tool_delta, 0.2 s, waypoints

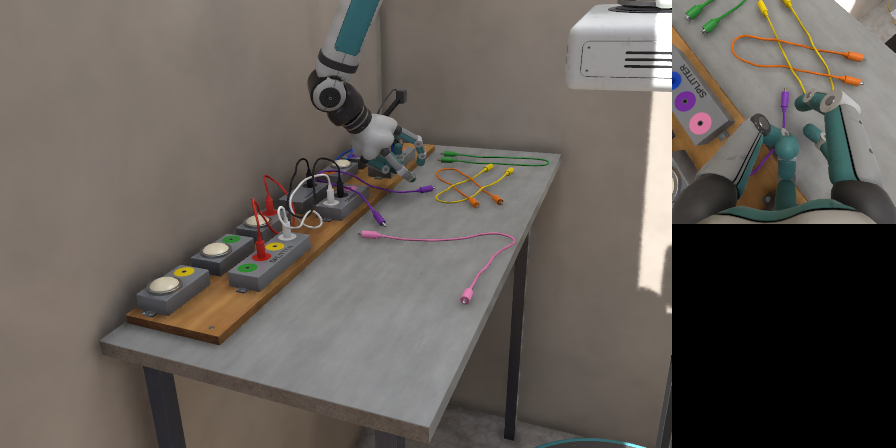R 124 409 1280, 61 74 29, -30 54 -79, 28, tips 0 13 126, 32 -11 147, 20 27 147, 13 -14 92, -32 -10 146. Base. Camera 473, -2 38 92, 100 5 0

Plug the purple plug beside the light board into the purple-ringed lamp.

R500500500500500500512t500516479i500500499m500501500r499498501l500500500
